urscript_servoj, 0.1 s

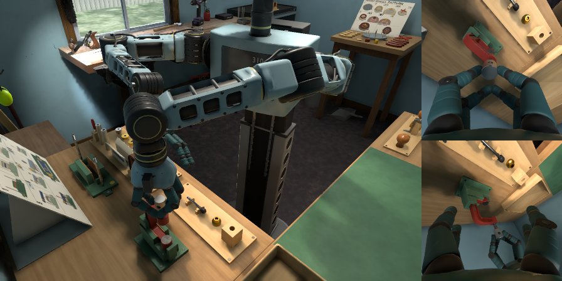R joints 93 50 -95 121 77 -49 -35, 479 -36 193, 37 52 -77, -44 83 35, 112, tips 19 -66 131, 19 66 131, -19 66 131, -19 -66 131. L joints 110 1 -124 47 -53 82 157, 593 54 205, 0 0 -100, -50 86 0, 20, tips 19 15 130, 19 -21 131, -19 -6 126, -19 6 126. Torso joints 742. Base. Camera 858 373 657, -67 -47 -57, -57 82 0
servoj([1.6282, 0.8739, -1.6499, 2.1144, 1.3446, -0.8609, -0.6152]) # right
rq_move(0) # right
set_thumb([0.019, -0.066, 0.131]) # right
set_index([0.019, 0.066, 0.131]) # right
set_middle([-0.019, 0.066, 0.131]) # right
set_ring([-0.019, -0.066, 0.131]) # right
servoj([1.9280, 0.0193, -2.1580, 0.8141, -0.9171, 1.4362, 2.7372]) # left
rq_move(210) # left
set_thumb([0.019, 0.015, 0.130]) # left
set_index([0.019, -0.021, 0.131]) # left
set_middle([-0.019, -0.006, 0.126]) # left
set_ring([-0.019, 0.006, 0.126]) # left
set_torso([0.742])
set_base([0.000, 0.000, 0.0000])

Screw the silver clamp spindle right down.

servoj([1.8990, -0.0032, -2.1179, 0.7618, -0.9543, 1.4628, 2.3855]) # left
rq_move(244) # left
set_thumb([0.019, 0.002, 0.126]) # left
set_index([0.019, 0.000, 0.124]) # left
set_middle([-0.019, 0.000, 0.124]) # left
set_ring([-0.019, 0.000, 0.124]) # left
set_base([0.000, 0.000, -0.0001])
